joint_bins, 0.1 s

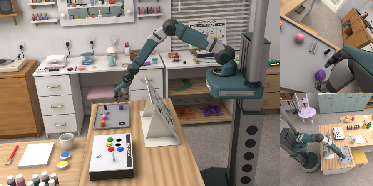R joints 10 57 87 6 1, 685 -96 78, -12 3 -99, 97 -18 -12, 28, tips 15 17 125, 15 77 125, 6 43 74. Torso joints 726. Base. Camera 365 1611 899, 11 -91 -41, -99 -9 -5

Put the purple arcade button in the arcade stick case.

129 128 127 128 127 74 128 128 128 128 128 128 128 128 128 128 128 128 128
